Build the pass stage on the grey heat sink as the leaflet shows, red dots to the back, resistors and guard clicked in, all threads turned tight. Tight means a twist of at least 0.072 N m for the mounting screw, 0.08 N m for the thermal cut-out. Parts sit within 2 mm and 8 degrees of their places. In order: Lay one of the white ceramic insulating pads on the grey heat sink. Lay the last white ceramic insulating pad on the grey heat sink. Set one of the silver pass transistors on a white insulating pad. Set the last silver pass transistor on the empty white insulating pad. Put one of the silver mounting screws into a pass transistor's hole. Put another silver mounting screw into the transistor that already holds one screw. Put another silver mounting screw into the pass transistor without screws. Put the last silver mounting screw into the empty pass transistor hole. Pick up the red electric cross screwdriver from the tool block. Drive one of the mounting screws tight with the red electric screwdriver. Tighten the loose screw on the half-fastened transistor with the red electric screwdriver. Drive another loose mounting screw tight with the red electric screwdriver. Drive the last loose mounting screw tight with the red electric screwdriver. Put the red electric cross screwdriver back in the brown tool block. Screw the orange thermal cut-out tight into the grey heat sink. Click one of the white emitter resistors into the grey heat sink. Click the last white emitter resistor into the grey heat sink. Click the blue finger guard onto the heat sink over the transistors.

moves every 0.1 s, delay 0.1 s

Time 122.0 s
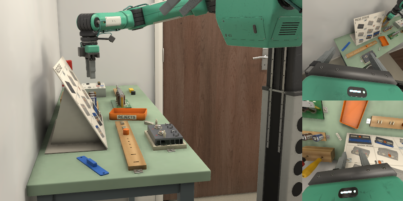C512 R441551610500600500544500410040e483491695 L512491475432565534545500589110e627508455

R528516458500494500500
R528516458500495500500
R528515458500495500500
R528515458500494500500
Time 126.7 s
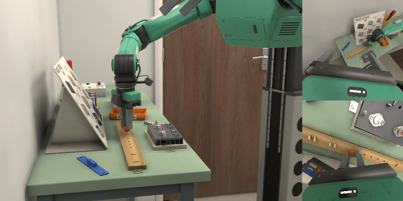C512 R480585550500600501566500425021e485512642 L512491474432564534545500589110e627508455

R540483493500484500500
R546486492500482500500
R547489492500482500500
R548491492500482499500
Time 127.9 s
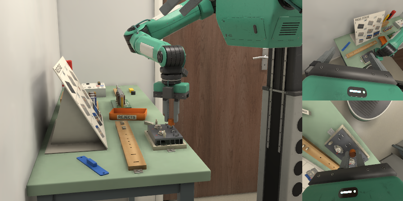C512 R517578543500600501594500465021e488513631 L512491474432565534545500589110e627508455

hold
hold
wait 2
R501501501
R502503501
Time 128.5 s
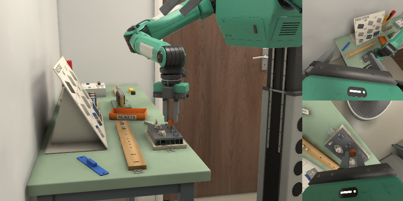C512 R517578543500600500594500465021e488513631 L513491474432564534545500589110e627508455

R502505501
R502506500
R501505500
R500503501
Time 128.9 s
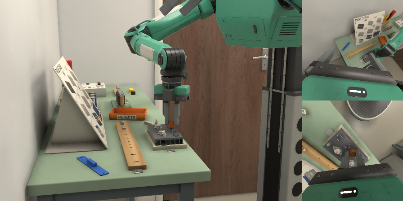C512 R518581543500600500594500465021e488514630 L513491474432564534545500589110e627508455

R500501502
hold
R501500501
hold
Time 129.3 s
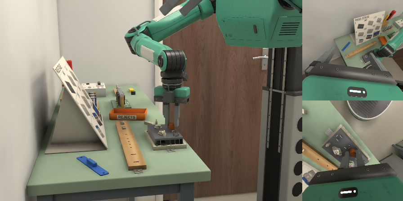C512 R518582543500600500594500465021e489514630 L512491474432564534545500589110e627508455

hold
hold
R500500502
R500501502
hold
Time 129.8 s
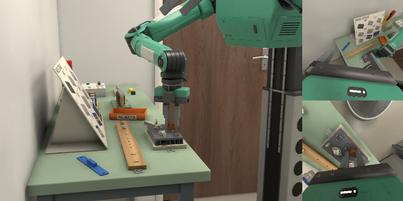C512 R518582543500600500594500465021e489514630 L512491474432564534545500589110e627508455

R501500501
hold
hold
R501500501
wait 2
R501500501500522500500
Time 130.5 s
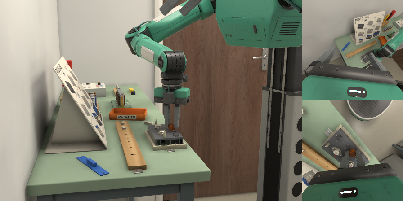C512 R518583543500600500594500465021e489515630 L512491474432564534545500589110e627508455

R501500501500545500500
R501500501500554500500e510520504
R501500501500555500500
R501501502500555500500
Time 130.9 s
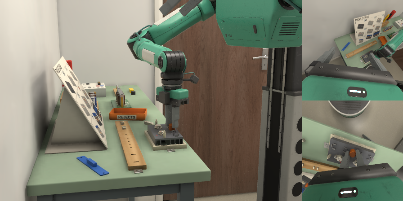C512 R518583543500600500556500417021e491519632 L512491474432564534545500589110e627508455

R501501502500555500500e513521504
R501501502500555500500
R501501502500556500500
R501501502500556500500e516521502
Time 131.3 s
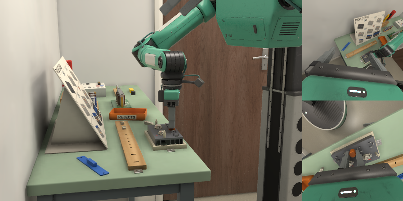C512 R518583542500600500480500402021e496527633 L513491474432564534545500589110e627508455

R501501502500556499500
R501501502500555499500
R501501502501555500500
R501501502501555500500e512512499
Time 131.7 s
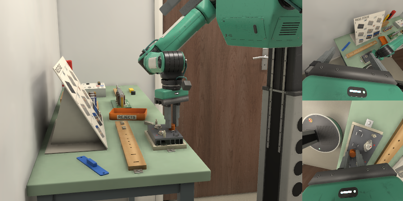C512 R517583542500600499415500447021e502536635 L513491474432564534545500589110e627508455

R502501502500555500500e506506499
R502501502500555500500e502502499
R502501502500556500500e501501499
R501501502501556500500e499499499
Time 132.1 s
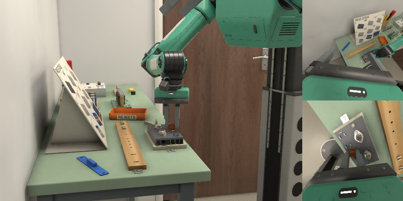C512 R517583542500600499403500525021e505539635 L512491474432565534545500589110e627508455

R502501502501555500500e502501499
R502501502500555500500e502502499
R502501502500555500500e500500499
R502501502500555500500e498498499
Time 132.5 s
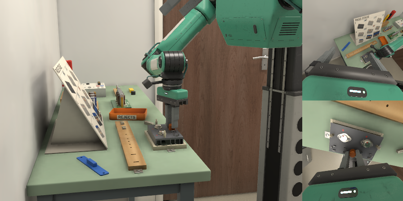C512 R517583542499600499452500587021e506539635 L512491474432564534545500589110e627508455

R502501502500555499500e500499499
R502501502500555499500e501500499
R502501502501556500500e501500498
R502501502501556500500e505504498
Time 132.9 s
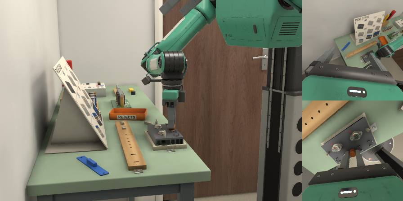C512 R517583543499600500529501596021e505539635 L512491474432564534545500589110e627508455

R502501502500552500500
R502501502500533499500
hold
hold
